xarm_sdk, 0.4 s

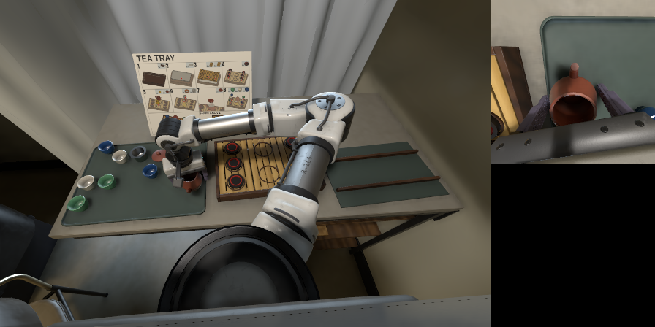R 592 157 27, 1 1 -100, -26 97 0, 86. Base. Camera 242 -5 605, 58 -4 -82, -6 -100 0
arm.set_servo_cartesian([592.4, 157.2, 27.4, 179.8, 0.5, -165.0])
arm.set_gripper_position(665)
base.move(0.0, 0.0, 0.0)

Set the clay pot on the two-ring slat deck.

arm.set_servo_cartesian([592.5, 157.1, 27.4, 179.8, 0.5, -165.0])
arm.set_gripper_position(506)
base.move(0.0, -0.1, 0.0)
